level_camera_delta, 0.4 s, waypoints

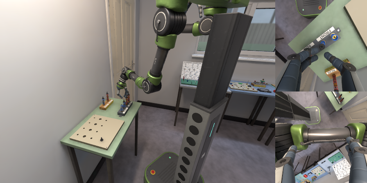R 400 -105 1110, 0 100 0, -63 0 78, 126, tips 0 -75 146, 12 74 147, -12 74 147. L -123 557 1052, 10 99 6, -86 12 -50, 15, tips 0 16 146, 12 -16 147, -12 -15 147. Base. Camera 1537, 1 43 90, 100 -2 0

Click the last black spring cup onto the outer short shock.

R500500499500500500500 L452501343500477500499t500500500i500499500m500500500 B500500500
